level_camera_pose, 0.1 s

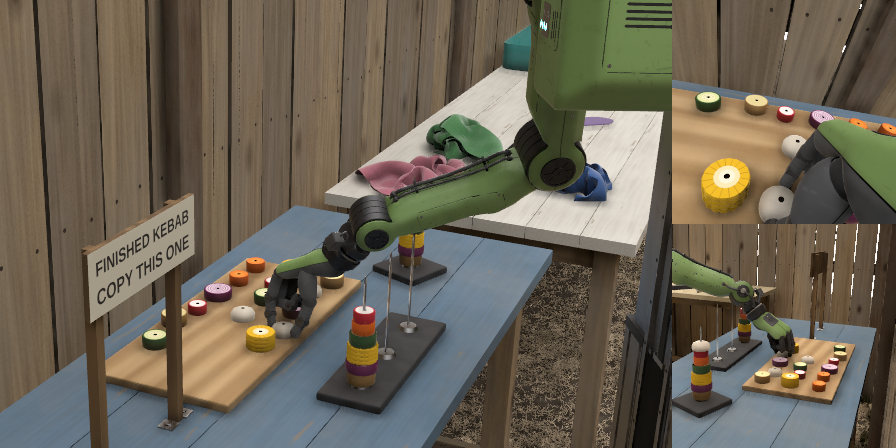R -56 770 1610, -22 94 -26, -77 0 64, 20, tips 15 22 125, 15 71 126, 6 44 74, -10 40 66. Base. Camera 802, 1 35 94, 100 -3 0
R486693653478594474423500564020t500500500i500500500m500500500r500500500 B500500500

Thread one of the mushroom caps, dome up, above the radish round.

R486692653478594474424500564005t500509498i501491498m500500498r500500498
